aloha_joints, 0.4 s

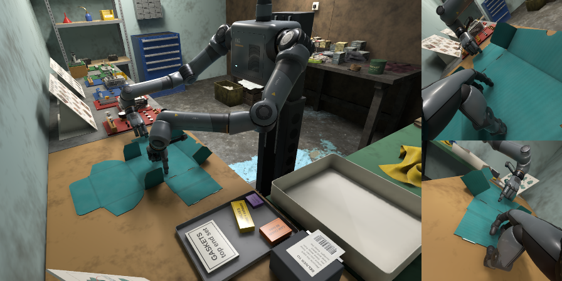R joints 32 35 -16 61 87 -86 -81, 570 -268 4, -7 17 -98, 10 98 16, 12, tips 17 26 109, 26 64 109, 6 44 75, -13 40 66. L joints 41 25 -42 75 74 -67 -54, 585 32 17, 1 -1 -100, -3 100 -1, 59, tips 16 5 123, 28 -97 125, 6 -44 74, -13 -41 66. Torso joints 692. Base. Camera 797 857 597, -42 -76 -50, -86 50 -5
[0.713, 0.432, -0.727, 1.306, 1.298, -1.176, -0.948, 0.61, 0.016, 0.005, 0.123, 0.028, -0.097, 0.125, 0.006, -0.044, 0.074, -0.013, -0.041, 0.066, 0.552, 0.616, -0.273, 1.071, 1.519, -1.497, -1.422, 0.13, 0.017, 0.026, 0.109, 0.026, 0.064, 0.109, 0.006, 0.044, 0.075, -0.013, 0.040, 0.066, 0.692, 0.000, 0.000, 0.000]

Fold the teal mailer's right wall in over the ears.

[0.704, 0.421, -0.734, 1.261, 1.308, -1.165, -0.989, 0.45, 0.017, 0.001, 0.124, 0.028, -0.094, 0.125, 0.006, -0.044, 0.074, -0.013, -0.041, 0.065, 0.555, 0.607, -0.193, 1.027, 1.625, -1.547, -1.459, 0.00, 0.018, 0.031, 0.108, 0.025, 0.065, 0.109, 0.006, 0.044, 0.075, -0.013, 0.040, 0.066, 0.691, 0.000, 0.000, 0.000]
